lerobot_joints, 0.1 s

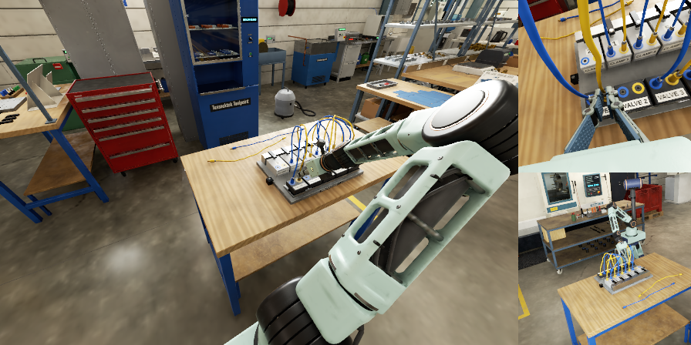R joints 91 42 46 110 14 15 -71, 470 -389 103, 64 -3 -77, -4 -100 1, 9. Torso joints 363. Base. Head -29 40. Camera -8 95 659, 67 -38 -64, -49 -87 0
{"j1.pos": 91.0, "j2.pos": 41.9, "j3.pos": 45.9, "j4.pos": 109.8, "j5.pos": 14.4, "j6.pos": 14.7, "j7.pos": -70.7, "grip.pos": 6, "t1.pos": 363.4, "forward.pos": 0.0, "left.pos": 0.0, "turn_left.pos": 0.0, "pan.pos": -29.5, "tilt.pos": 40.0}

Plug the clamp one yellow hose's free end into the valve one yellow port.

{"j1.pos": 89.6, "j2.pos": 42.5, "j3.pos": 44.5, "j4.pos": 109.5, "j5.pos": 14.0, "j6.pos": 14.6, "j7.pos": -70.2, "grip.pos": 0, "t1.pos": 362.7, "forward.pos": 0.1, "left.pos": -0.2, "turn_left.pos": 0.0, "pan.pos": -29.3, "tilt.pos": 40.0}
